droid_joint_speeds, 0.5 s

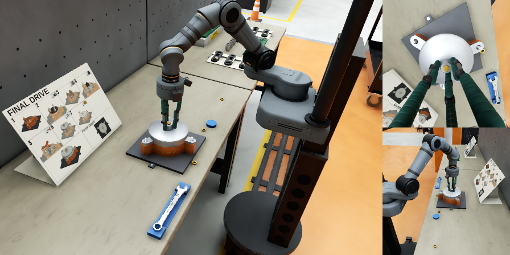R joints 9 -60 39 91 -15 58 -71, 468 297 113, 0 0 -100, -96 -29 0, 33. Torso joints 773. Base. Camera 63 1203 818, 26 -77 -58, -92 -37 8

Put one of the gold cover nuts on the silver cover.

[0.00, 0.00, 0.00, 0.00, 0.00, 0.00, -0.02, 0.63, 0.000, 0.000, 0.000, 0.000]
